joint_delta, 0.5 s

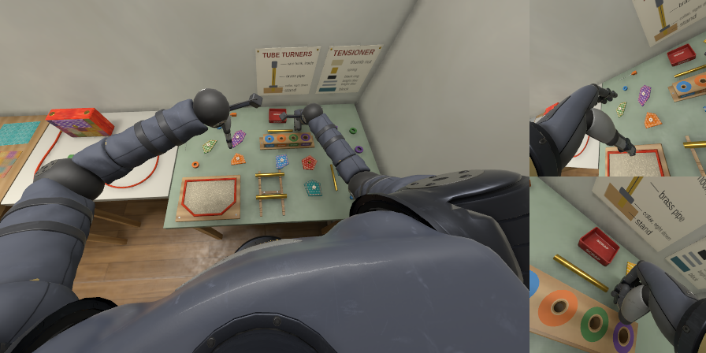R joints 19 24 -12 77 11 -58 26, 603 -358 831, 0 0 -100, 95 -30 0, 0, tips 21 44 80, 17 47 124, 6 44 74, -10 40 66, -22 39 60. L joints 66 15 -78 104 31 -95 79, 518 -28 1036, 0 0 -100, -100 0 0, 96, tips 15 12 123, 21 -106 124, 4 -106 125, -13 -107 122, -28 -104 102. Torso joints 810. Base. Camera 108 -21 1499, 41 -14 -90, -33 -94 0

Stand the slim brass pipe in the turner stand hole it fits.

R510472487473469515516500t500500501i500500500m500500500r500500500l500500500 B500500500
